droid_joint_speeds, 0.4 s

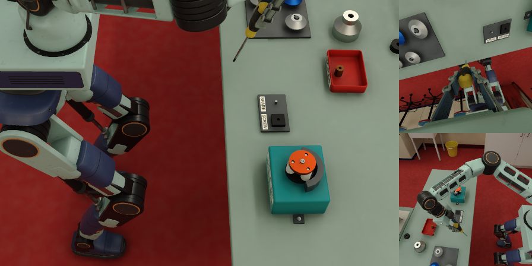R joints 33 72 83 84 -57 99 -132, 491 84 940, -35 -2 -94, 3 -100 1, 31. Torso joints 342. Base. Camera 337 -857 1891, 1 54 -84, 100 0 1

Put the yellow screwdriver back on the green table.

[-0.03, 0.08, -0.04, -0.03, -0.13, -0.09, -0.03, 0.83, -0.002, 0.000, 0.000, 0.000]
